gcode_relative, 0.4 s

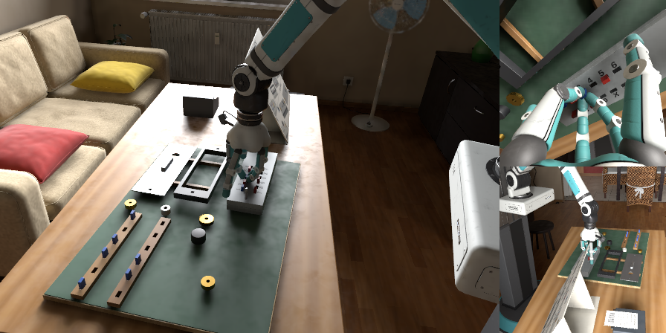R 593 -122 59, -1 0 -100, -98 -18 0, 4, tips 0 -8 145, 92 -31 144, 6 9 146, -7 9 147, -89 -29 145. Base. Camera 300 638 591, 30 -79 -53, -92 -38 5

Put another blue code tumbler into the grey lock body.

G91 G1 X0.4 Y-0.4 Z-1.4 A0.0 B0.0 C0.0 S7.1
M100 (thumb) 0.0 -7.0 3.6
M100 (middle) 4.9 6.8 4.0
M100 (ring) -4.1 5.6 2.6
